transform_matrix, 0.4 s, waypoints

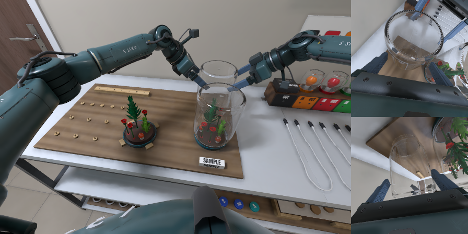R 638 -121 994, 21 68 -71, -96 29 0, 110. L 636 4 995, 23 -67 -71, -95 -32 -1, 110. Base. Head 10 45. Camera 110 14 1295, 70 12 -70, 17 -99 0
right matrix: -0.201 -0.957 0.208 0.638 -0.676 0.289 0.678 -0.121 -0.709 -0.005 -0.705 0.994; gripper: 0.110
left matrix: 0.223 -0.946 0.235 0.636 -0.673 -0.324 -0.665 0.004 0.705 -0.010 -0.709 0.995; gripper: 0.110
base: 0.000 0.000 0.000
head: 0.168 0.778

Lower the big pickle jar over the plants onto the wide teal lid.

right matrix: -0.200 -0.957 0.209 0.641 -0.676 0.290 0.677 -0.106 -0.709 -0.006 -0.705 0.988
left matrix: 0.222 -0.946 0.236 0.639 -0.673 -0.324 -0.665 -0.011 0.706 -0.011 -0.709 0.989
